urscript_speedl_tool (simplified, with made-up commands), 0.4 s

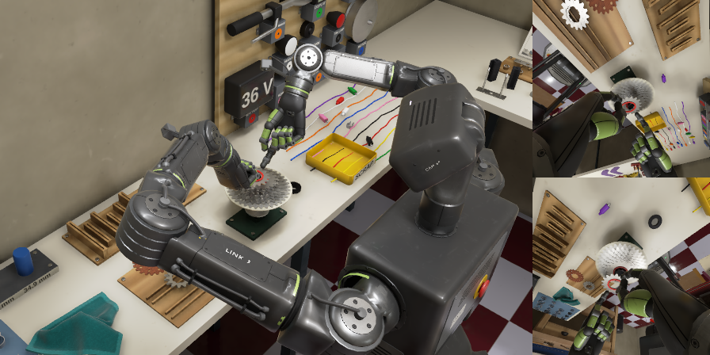R 39 843 1144, -53 21 -82, 23 97 10, 0, tips 33 78 95, 29 111 121, 5 41 64, -10 37 59, -22 37 54. L 10 844 1095, 57 22 79, 3 -97 25, 0, tips 32 -78 94, 29 -109 121, 5 -40 64, -10 -37 59, -22 -38 55. Base. Camera 1067, 3 63 77, 100 -5 0

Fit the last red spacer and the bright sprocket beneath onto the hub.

right: speedl(in_tool([0.004, 0.029, -0.053, 0.00, -0.01, 0.00]), a=5)
right: rq_move(255)
right: set_thumb([0.000, 0.000, 0.000])
right: set_index([0.000, 0.000, 0.000])
right: set_middle([0.000, 0.000, 0.000])
right: set_ring([0.000, 0.000, 0.000])
right: set_little([0.000, 0.000, 0.000])
left: speedl(in_tool([0.005, -0.006, 0.060, -0.01, 0.02, -0.01]), a=5)
left: rq_move(255)
left: set_thumb([0.000, 0.000, 0.000])
left: set_index([0.000, 0.000, 0.000])
left: set_middle([0.000, 0.000, 0.000])
left: set_ring([0.000, 0.000, 0.000])
left: set_little([0.000, 0.000, 0.000])
set_base([0.000, 0.000, 0.000])
